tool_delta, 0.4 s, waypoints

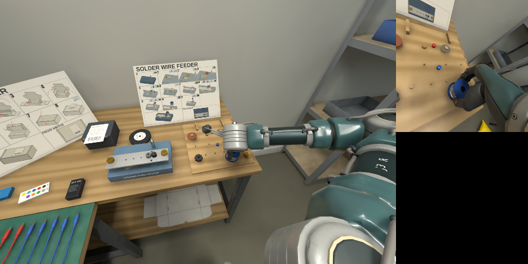R 145 516 404, 0 100 0, 49 0 87, 39, tips 15 18 124, 24 72 125, 6 73 125, -10 41 58, -21 40 53. Base. Head -31 44. Camera 554, 0 70 72, 100 0 0

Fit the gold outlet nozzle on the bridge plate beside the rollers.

R503496503500500500485t501517497i499490498m500491498r500501498l500501499 B500500500 E500500
